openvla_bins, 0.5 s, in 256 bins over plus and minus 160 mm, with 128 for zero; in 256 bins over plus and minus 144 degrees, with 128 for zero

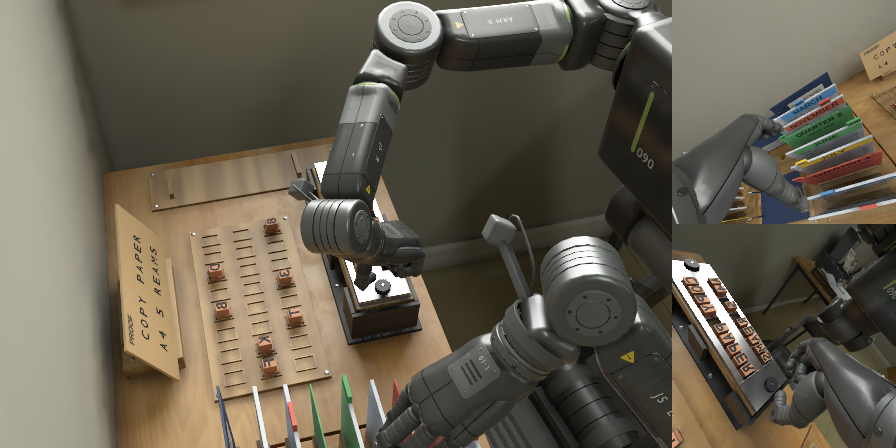R 72 76 1129, 0 67 75, 78 -47 42, 20, tips 16 22 107, 17 71 108, 6 43 74, -10 40 66, -21 39 60. L 102 201 745, 0 66 75, 93 -28 25, 96, tips 15 12 123, 21 -106 124, 4 -106 125, -13 -107 122, -28 -104 102. Base. Camera 1015, 1 -66 -75

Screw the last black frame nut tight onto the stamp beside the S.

128 145 147 128 125 125 53 128 128 128 128 128 128 128 128 128 128 128 128 128 128 128 128 128 128 128 128 128 255 128 128 128 128 128 128 128 128 128 128 128 128 128 128 128 128 128 128
